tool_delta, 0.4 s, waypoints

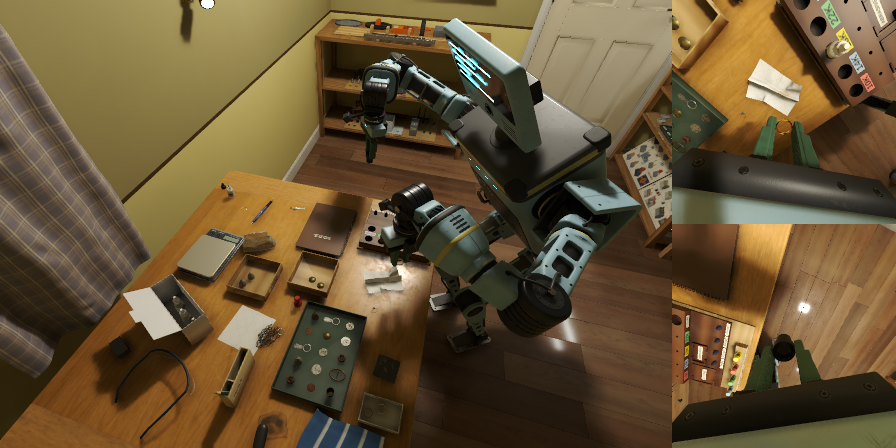R 116 682 992, -1 100 0, -26 -1 96, 29. L 167 723 559, 0 100 -1, 94 1 34, 22. Base. Camera 843, 0 72 69, 100 0 0

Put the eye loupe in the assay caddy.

R500500500500500500496 L650576500500500550494 B500500500
